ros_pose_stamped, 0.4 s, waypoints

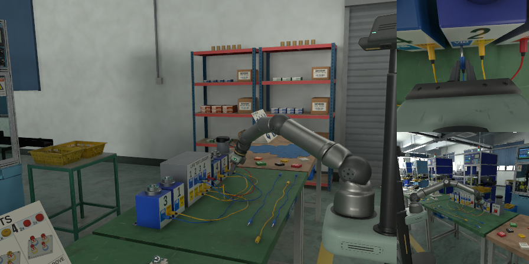R 676 -434 53, 42 -8 -91, -1 -100 9, 13. Base. Camera 52 1442 587, 40 -91 -15, -92 -40 -3
pose: {position: {x: 0.6762, y: -0.4340, z: 0.0534}, orientation: {x: 0.976, y: 0.004, z: 0.213, w: 0.044}}
gripper: {position: 0.0125}
base: {forward: 0.0000, left: 0.0000, turn_left: 0.000}

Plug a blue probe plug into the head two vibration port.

pose: {position: {x: 0.6948, y: -0.4344, z: 0.0532}, orientation: {x: 0.976, y: 0.004, z: 0.214, w: 0.044}}
gripper: {position: 0.0000}
